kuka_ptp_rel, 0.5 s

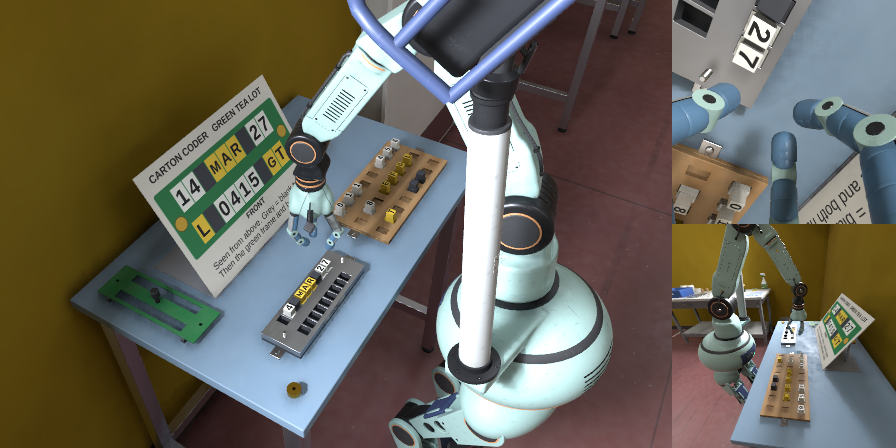R joints -24 17 125 -4 32 15, 336 160 81, -1 1 -100, 98 21 -1, 31, tips 0 -40 146, 14 8 147, -13 8 147. Torso joints 283. Base. Camera -329 809 1049, 48 -52 -71, -74 -68 0

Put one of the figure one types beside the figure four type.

PTP_REL {A1 16.75, A2 1.05, A3 -2.82, A4 3.82, A5 1.17, A6 -19.91}
